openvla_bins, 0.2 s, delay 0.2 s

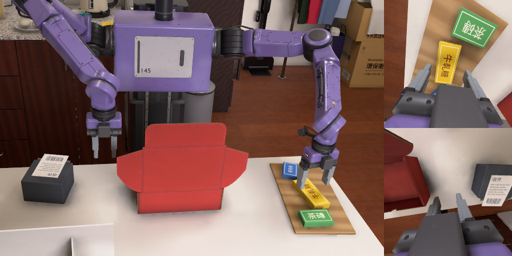R -254 70 1280, -8 86 51, -98 2 -19, 40. L 374 166 1355, -7 86 51, -95 10 -30, 80. Base. Camera 873, 7 -86 -51

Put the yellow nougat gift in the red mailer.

128 128 128 128 128 128 108 128 137 134 129 126 127 217 128 128 128
